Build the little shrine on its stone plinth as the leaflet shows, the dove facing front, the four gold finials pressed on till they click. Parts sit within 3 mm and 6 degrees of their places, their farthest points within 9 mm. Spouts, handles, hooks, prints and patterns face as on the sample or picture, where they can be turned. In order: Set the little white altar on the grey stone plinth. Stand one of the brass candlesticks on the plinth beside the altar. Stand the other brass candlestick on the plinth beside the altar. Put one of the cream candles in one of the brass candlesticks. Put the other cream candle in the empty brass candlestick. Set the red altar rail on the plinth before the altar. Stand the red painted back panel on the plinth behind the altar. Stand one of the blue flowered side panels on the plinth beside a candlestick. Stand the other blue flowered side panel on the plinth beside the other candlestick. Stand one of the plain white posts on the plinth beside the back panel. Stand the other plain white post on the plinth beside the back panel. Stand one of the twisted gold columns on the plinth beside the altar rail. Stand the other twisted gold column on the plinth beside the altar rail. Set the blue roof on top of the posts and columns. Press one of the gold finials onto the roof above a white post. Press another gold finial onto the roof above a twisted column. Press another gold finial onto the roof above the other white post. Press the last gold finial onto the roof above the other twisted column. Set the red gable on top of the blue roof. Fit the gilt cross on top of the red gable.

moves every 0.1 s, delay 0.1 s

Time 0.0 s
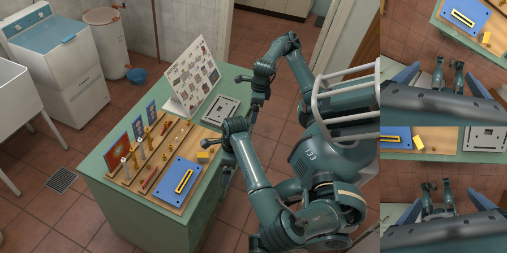C549 R566703447500600500524500597110e605663508 L531706380500600500523500597110e552663309

hold
L500499500
R500501500e500498501 L500496500e500496500
Re499495502 L500492500e500492500
Re499493503 L500489500e500489500
Re499491503 L500487500e500486500
Re498489503 L500484500e500483500
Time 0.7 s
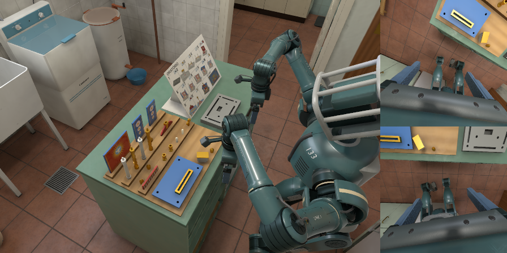C549 R566703447500600500524500597110e605660509 L531703380500600500523500597110e552659309

Re498488504 L500482500e500481500
R501501500e498487504 L500481500e500481500
Re498487504 L500480500e500480500
Re497487503 L500479500e500480500
R500500500e497487503 L500480500e500480500
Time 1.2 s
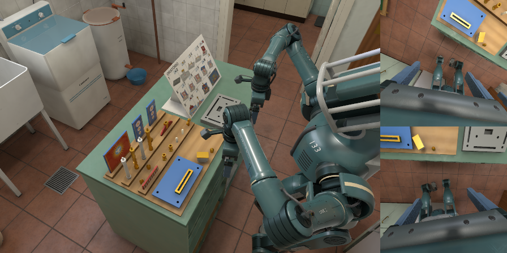C549 R566703446500600500524500597110e604653511 L531692380500600500523500597110e552648309

Re497487503 L500482500e500481500
Re497488502 L500484500e500483500
R500499500e498491502 L500486500e500486500
Re498493502 L500489500e500489500
L500492500e500492500
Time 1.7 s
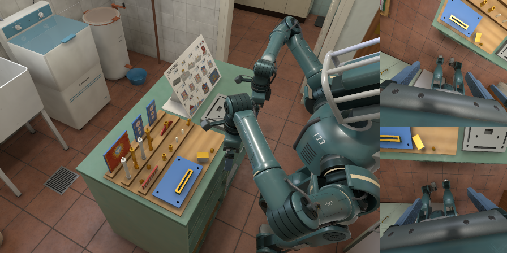C549 R566703447500600500524500597110e602648512 L531683380500600500523500597110e552640309

hold
hold
hold
B502502501
B507506505
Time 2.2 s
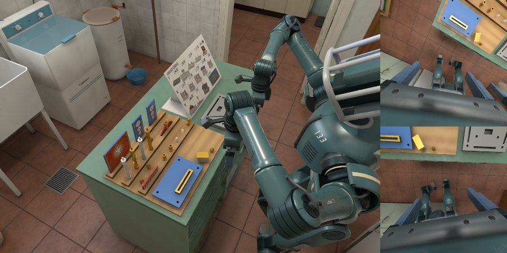C549 R566703446500600500524500597110e602647512 L531682380500600500523500597110e552639308

B513512510
R499500499 B519518514
B525523518
B529528522
B533532525
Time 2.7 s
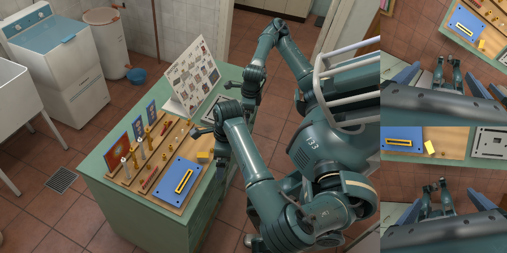C549 R548703433500600500517500598110e583647502 L517682364500600500516500599110e544639297

B536535527
B538536528
B539537529
B539537529
B538537529
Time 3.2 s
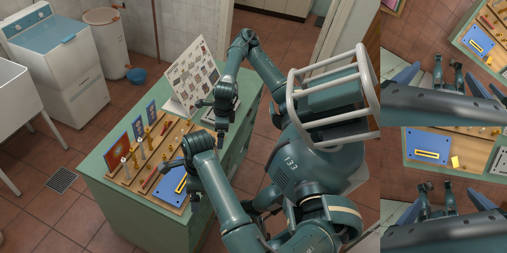C549 R520703409500600500507500600110e548647482 L496682337500600500506500600110e531639273

B536535527
B534532525
B530529522
B525524519
B520519515
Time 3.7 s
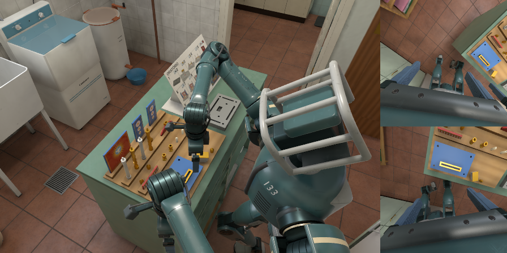C549 R501703388500600500499500600110e520647461 L483682315500600500498500600110e522639252

B515513511
B508508506
hold
hold
hold
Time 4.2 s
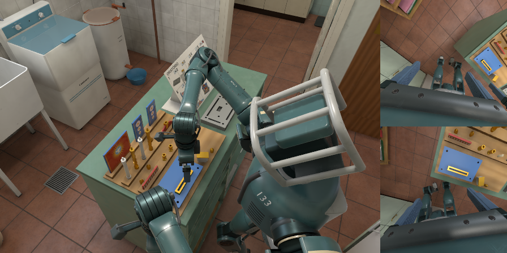C549 R496703383500600500497500600110e514647456 L480682309500600500496500600110e520639246

hold
hold
hold
hold
hold
R501501505500500500496
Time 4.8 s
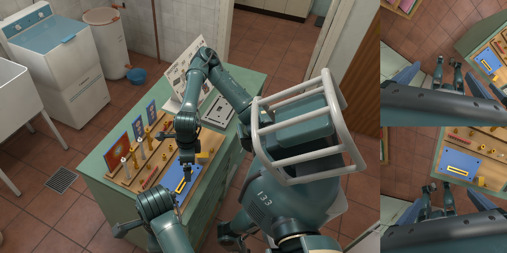C549 R496703383500600500497500600110e514647456 L480682309500600500496500600110e520639246

R502504512500501500484
R505515523
R506527532500501500485
R507536537500502500500
R507539537500502500485
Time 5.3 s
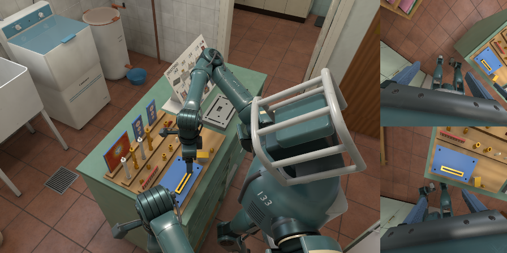C549 R499713396500600500499500600083e522657467 L480682309500600500496500600110e520639246

R508540537500502500500e531530528
R508539537500502500486
R509539538
R510538538501501500491
R511537538501502500500
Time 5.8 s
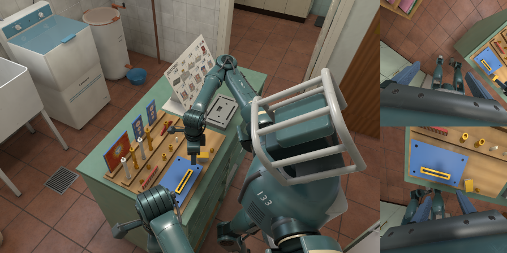C549 R504734416500600500502500600053e541674480 L480682309500600500496500600110e520639246

R513536539
R517533538
R518530535
R515526528
R511523520
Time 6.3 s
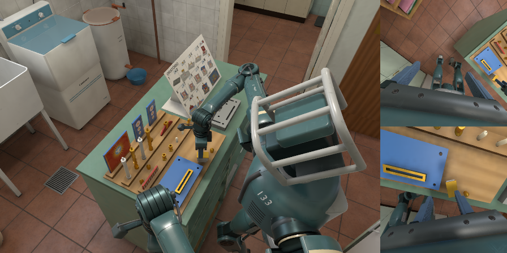C549 R512752434500600500504500600053e568686483 L480682309500600500496500600110e520639246

R507518511
R503513505
R501509502
R501506501
R500503501e499496501
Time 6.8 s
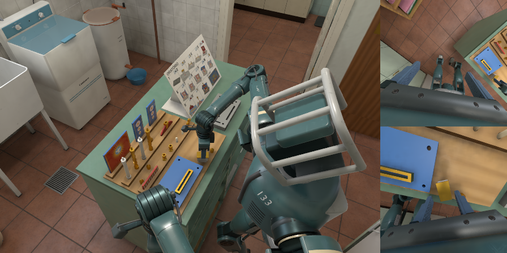C549 R515758438500600500504500600053e571686483 L480682309500600500496500600110e520639246

R500502500e498495501
hold
hold
hold
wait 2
R499505501499501500500
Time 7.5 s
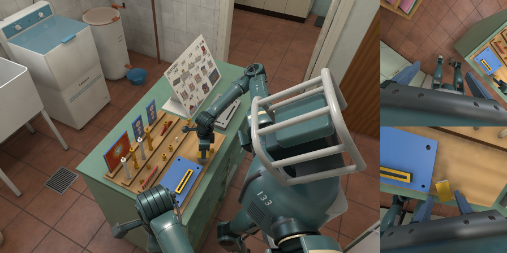C549 R515759438500600500504500600053e571685483 L480682309500600500496500600110e520639246

R498509501499501501500
R499514501500501501500
R499516501500501501500
R500515501
R500512500
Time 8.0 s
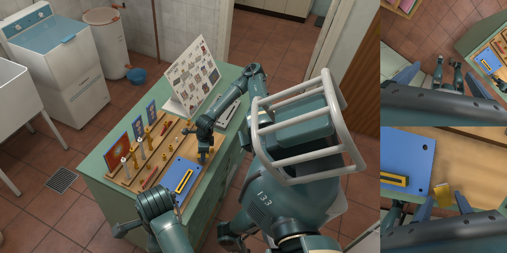C549 R514766438499600500506500600053e569685483 L480682309500600500496500600110e520639246

hold
R500502500
hold
R500500500500500500468
hold
hold
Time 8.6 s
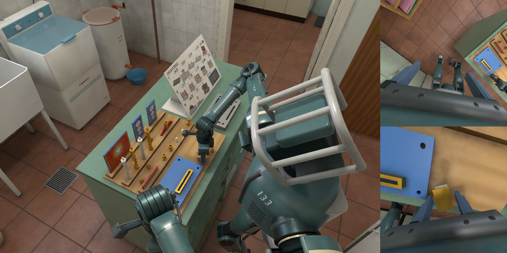C549 R514768438499600500506500600046e567685483 L480682309500600500496500600110e520639246

hold
hold
hold
R500497501
R500492501500501500500
